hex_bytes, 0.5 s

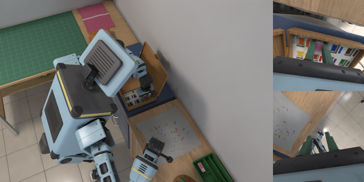R 105 1267 401, 1 100 1, -26 1 -96, 40. L 76 1403 891, 0 100 0, -91 0 -42, 21. Base. Camera 1445, 1 83 56, 100 -1 0

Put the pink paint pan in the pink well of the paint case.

800800800800800800A28800800800800800800ACC800800800
